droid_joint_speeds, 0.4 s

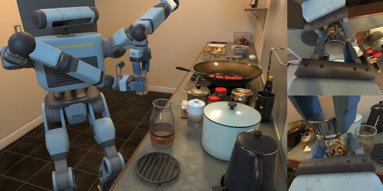R joints 109 -9 -120 102 -16 -54 -44, 491 275 258, 54 84 1, 84 -54 0, 63. L joints -35 136 43 117 122 -73 78, 489 271 323, 0 0 -100, -44 90 0, 52. Torso joints 340. Camera 1445 -132 640, -84 36 -40, 41 91 -3

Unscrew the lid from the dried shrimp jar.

[0.00, 0.00, 0.00, 0.00, 0.00, 0.00, 0.00, 0.44, -0.01, 0.00, 0.01, -0.01, 0.00, -0.02, 2.03, 0.55, 0.000]
